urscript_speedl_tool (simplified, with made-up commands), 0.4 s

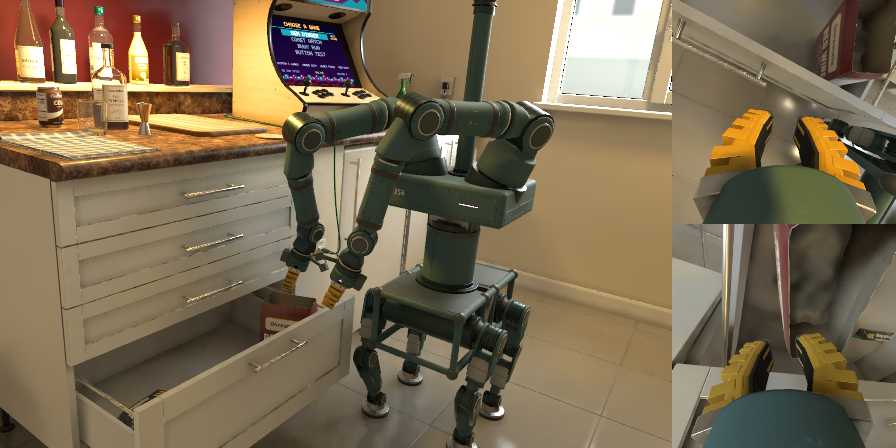R -109 669 1595, -31 95 -1, -9 -4 -99, 28. L 26 593 1329, -35 93 14, 31 -3 95, 26. Camera 936, 2 28 96, 100 -6 0

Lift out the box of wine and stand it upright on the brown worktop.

right: speedl(in_tool([-0.014, -0.007, 0.000, -0.02, -0.01, 0.20]), a=5)
right: rq_move(179)
left: speedl(in_tool([0.000, 0.000, 0.000, 0.00, 0.00, 0.00]), a=5)
left: rq_move(184)
